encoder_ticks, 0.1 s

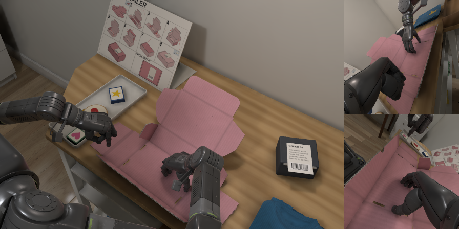R joints 54 47 -71 86 100 -58 -64, 443 -183 17, 1 1 -100, 4 100 1, 71, tips 15 3 124, 21 90 125, 4 88 125, -13 91 122, -27 93 108. L joints 22 34 -46 130 26 -69 21, 359 41 97, 14 -13 -98, -73 66 -19, 0, tips 21 -44 80, 17 -48 125, 6 -43 74, -10 -40 66, -22 -39 60. Torso joints 333. Base. Camera -38 -626 1047, 49 46 -74, 68 -73 -1
2659,2586,1240,3024,3183,1387,1316,71,15,3,124,21,90,125,4,88,125,-13,91,122,-27,93,108,2300,2429,1524,3532,2343,1261,2286,0,21,-44,80,17,-48,125,6,-43,74,-10,-40,66,-22,-39,60,333,0,0,2048

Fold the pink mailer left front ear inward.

2647,2582,1238,3011,3185,1393,1301,72,15,4,125,21,90,125,4,90,126,-13,91,122,-27,93,108,2253,2456,1513,3589,2314,1231,2309,0,21,-44,80,17,-48,125,6,-43,74,-10,-40,66,-22,-39,60,333,0,0,2048
